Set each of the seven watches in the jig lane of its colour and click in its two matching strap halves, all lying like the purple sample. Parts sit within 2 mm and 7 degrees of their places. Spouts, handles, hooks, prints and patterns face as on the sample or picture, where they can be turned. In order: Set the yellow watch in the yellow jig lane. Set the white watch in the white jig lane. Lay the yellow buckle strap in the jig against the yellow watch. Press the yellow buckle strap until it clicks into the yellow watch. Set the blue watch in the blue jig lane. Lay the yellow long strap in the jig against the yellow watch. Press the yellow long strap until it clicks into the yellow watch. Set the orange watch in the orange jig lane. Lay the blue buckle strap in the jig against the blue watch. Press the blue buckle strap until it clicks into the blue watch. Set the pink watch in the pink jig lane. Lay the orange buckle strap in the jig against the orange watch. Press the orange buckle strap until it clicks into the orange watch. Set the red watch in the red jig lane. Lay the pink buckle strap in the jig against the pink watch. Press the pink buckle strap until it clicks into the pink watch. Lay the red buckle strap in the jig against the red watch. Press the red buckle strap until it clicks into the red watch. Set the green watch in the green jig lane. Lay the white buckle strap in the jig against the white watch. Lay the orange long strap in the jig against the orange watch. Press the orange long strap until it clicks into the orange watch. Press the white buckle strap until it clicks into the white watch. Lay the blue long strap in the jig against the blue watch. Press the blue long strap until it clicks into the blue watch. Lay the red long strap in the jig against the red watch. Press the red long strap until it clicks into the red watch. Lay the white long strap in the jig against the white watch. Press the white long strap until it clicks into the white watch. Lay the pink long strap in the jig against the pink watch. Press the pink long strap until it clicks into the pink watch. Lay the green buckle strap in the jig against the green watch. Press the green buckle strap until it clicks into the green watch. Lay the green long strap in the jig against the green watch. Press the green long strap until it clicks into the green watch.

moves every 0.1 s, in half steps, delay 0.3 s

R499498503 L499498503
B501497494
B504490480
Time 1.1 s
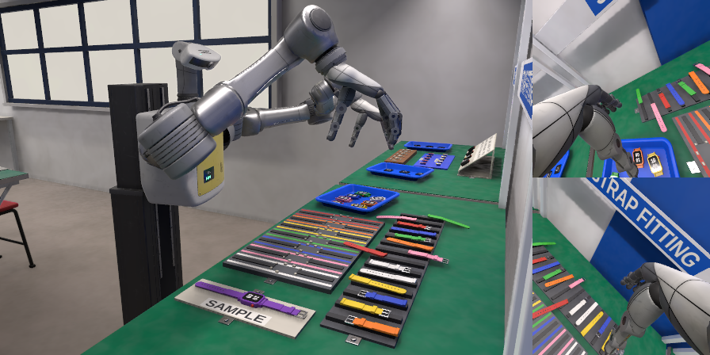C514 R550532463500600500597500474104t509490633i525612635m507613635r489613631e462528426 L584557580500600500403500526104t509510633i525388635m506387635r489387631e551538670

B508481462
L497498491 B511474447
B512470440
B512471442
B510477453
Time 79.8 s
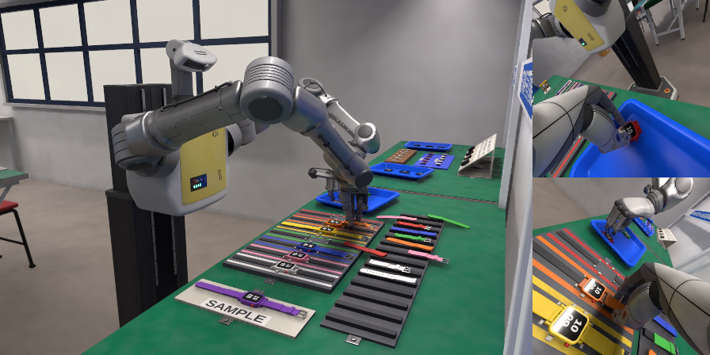C514 R563605534508600495549500587016t516535634i525566635m507567635r489547560e500509458 L562605598500600500588500547006t516465634i517434636m507453580r489456572e541521669

R497498505501502498500t497510497 L498500499
R496498514503504495500t497510497 L498504499
R494500516502504493500t497510497 L498508499500502500500
R495502510t497510497 L498508499
R497504503501502498500t497510497 L498506499
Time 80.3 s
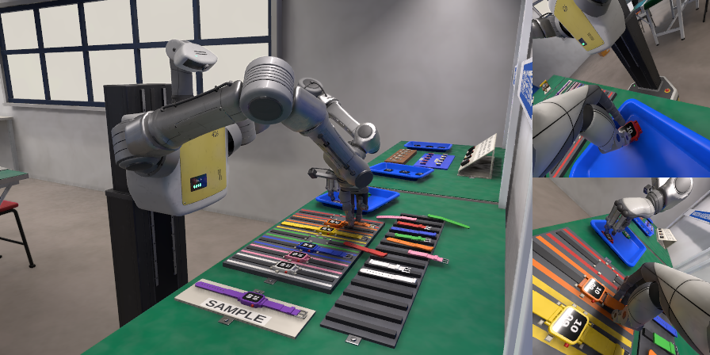C514 R563605535509600495549500587016t516535634i526566635m507567635r489547560e500509458 L562605598500600500588500547006t516465634i517434636m507453580r489456572e541521669

R498508499t496510497
R498506499t496510497 L498502501
R497504497t496510497 L504502505
Rt496510497 L506502507
Rt496510497 L507502508i500499500
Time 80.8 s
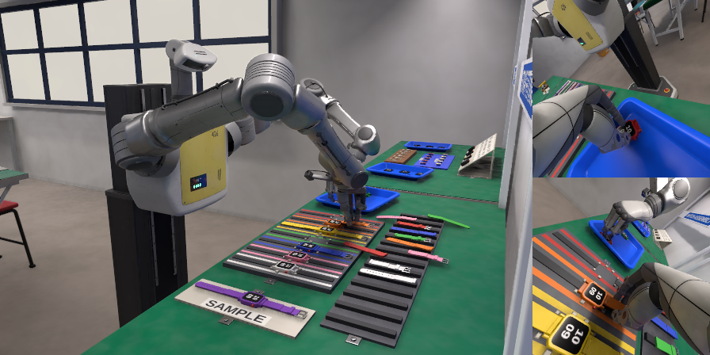C514 R562606537512599497551497586016t516535634i526566635m507567635r489547560e501508460 L561607598500600500589500546006t516465634i517434635m507453580r489456572e542522668

R498500501t498505499i500497499m500498499 L504502507
R498502501t500499500i500499500m500500501
Ri500501500m500501500 L500498500t499504501i499495500
L498494501t499507501i500491500
R498492501t500500499i500502500m500501499 L498490501499500498500t498510500i499486499
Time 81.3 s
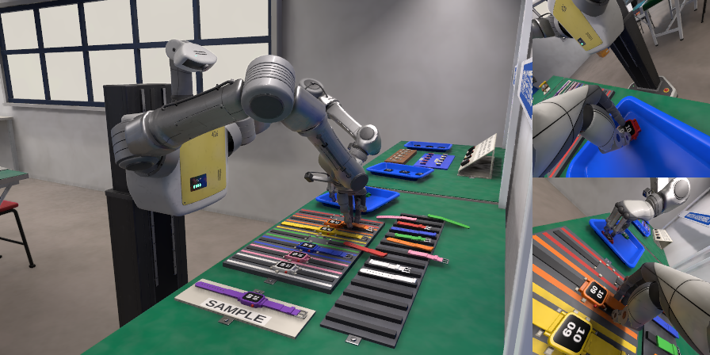C514 R562607537512599497551497586016t516534634i526566635m507567635r489547560e501508460 L563607599499600500589501546006t516465634i517433635m507453580r489456572e541522668

R498482501t500499500i500502500m500502500 L498488499t498511500i500489500
R496474507506500500500t499495500i500505500m500505500 Li500494500
R494474516515498502500i500505500r500498505
R494484523522498504500t500497500 L498496501
R495496525525498505500r500499506
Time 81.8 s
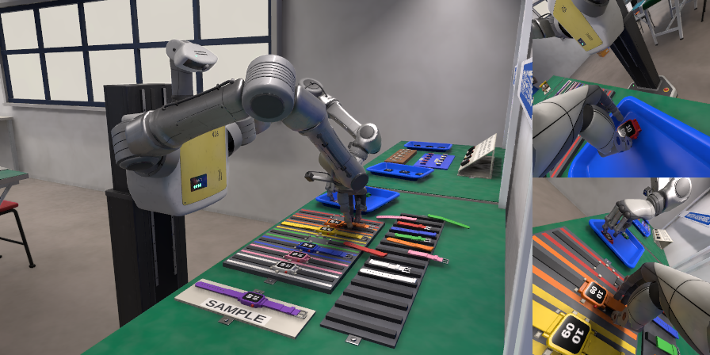C514 R563606537512599497551497586020t516532634i526568636m507569635r489547560e501508460 L563606599500600500589500546023t514475634i516420635m507453580r489456572e541521669

R494506521521500502500r500499506
R491510513513500500500r500499505
R490514507r500499504 L496498499
R491520505
R492524502
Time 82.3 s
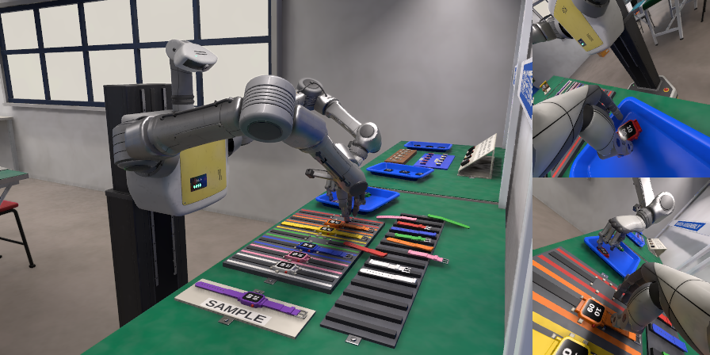C514 R562603543509599513550484585029t515528634i526573636m507573635r489545567e501519452 L563605599500600500589500546028t514480635i516419635m507453580r489456572e541521669

R490532503
R491536505t500499501
hold
R493526506t499496502
R495512506t499496503
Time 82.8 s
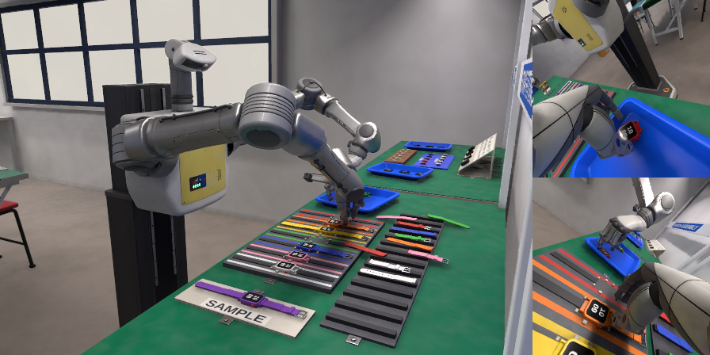C514 R561605543509599514551483585027t515530633i526573636m507573635r489544571e501521451 L563605599500600500589500546028t514480635i516419635m507453580r489456572e541521669

R497500503t499495503
R497490503
R500482494 L498496499
R506476484502500499500
R518478463498500501500t500501499
